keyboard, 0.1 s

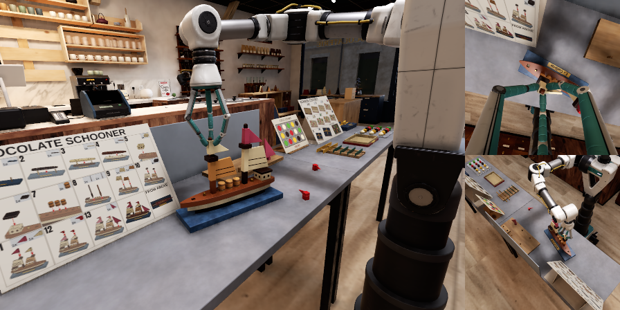R -66 158 636, 1 100 -1, 85 -1 52, 16, tips 0 -14 198, 13 8 199, -11 8 199. Base. Camera 386, -1 30 95, 100 3 0

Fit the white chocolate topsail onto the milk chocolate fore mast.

> f2 s1 x15
